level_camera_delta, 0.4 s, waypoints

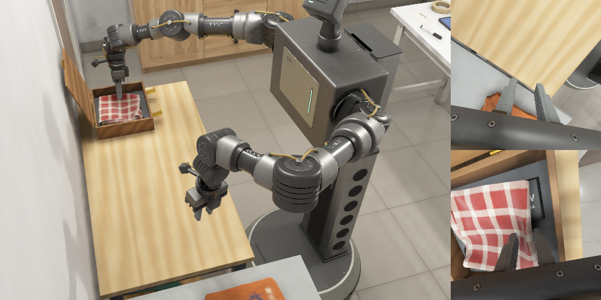R -432 1254 1580, -3 96 -26, -29 24 93, 26. L -56 1108 853, -12 99 7, 79 5 61, 30. Base. Camera 2111, 0 71 71, 100 -1 0

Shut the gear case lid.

R504450497500500501538 L500500500
